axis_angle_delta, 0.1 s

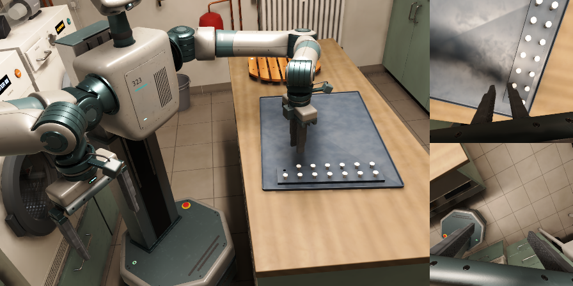R 403 -452 243, 0 0 -100, 0 -100 0, 128. L 564 150 85, -1 0 -100, 79 -62 -1, 28. Base. Camera 901 -672 791, -51 62 -60, 82 56 -12

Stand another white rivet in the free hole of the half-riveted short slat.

right position: 0.0 0.0 0.0; rotation: 0.34 -0.94 -0.05 0.1
left position: 1.9 -3.0 -2.4; rotation: -0.38 -0.92 -0.03 0.6
base: 0.0 0.0 0.0
